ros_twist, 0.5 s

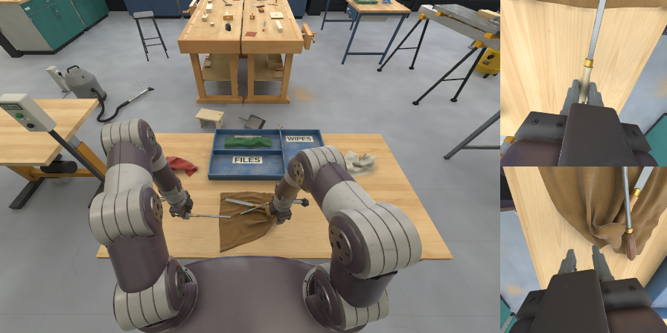R 366 -122 874, 0 0 -100, 97 24 0, 33. L 376 275 887, 0 0 -100, -100 5 0, 19. Base. Head 0 52. Camera 18 1 1683, 61 0 -79, 0 -100 0

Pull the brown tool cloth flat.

right_twist: {linear: {x: 0.013, y: 0.008, z: -0.030}, angular: {x: -0.01, y: 0.00, z: 0.67}}
right_gripper: {position: 0.033}
left_twist: {linear: {x: 0.000, y: 0.000, z: 0.000}, angular: {x: 0.00, y: 0.00, z: 0.00}}
left_gripper: {position: 0.012}
cmd_vel: {linear: {x: 0.000, y: 0.000}, angular: {z: 0.000}}
head: {pan: 0.00, tilt: 0.00}
